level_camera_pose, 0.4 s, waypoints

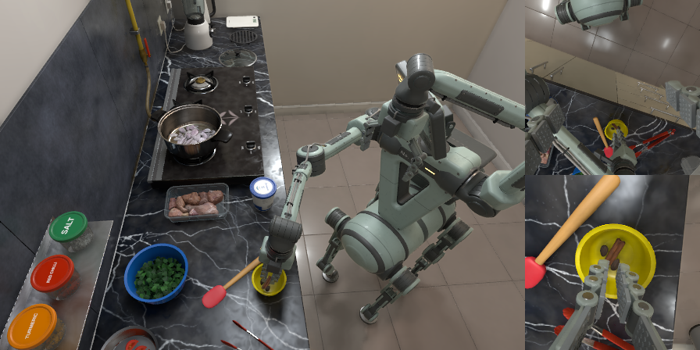R 17 880 406, -13 99 -1, 96 13 -24, 11. L 295 579 558, 0 100 0, 60 0 -80, 116. Camera 1786, 0 74 67, 100 0 0
R504720352487599499596513476011 L574645389500600500560500420116

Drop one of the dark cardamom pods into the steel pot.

R504729350492600502594508468011
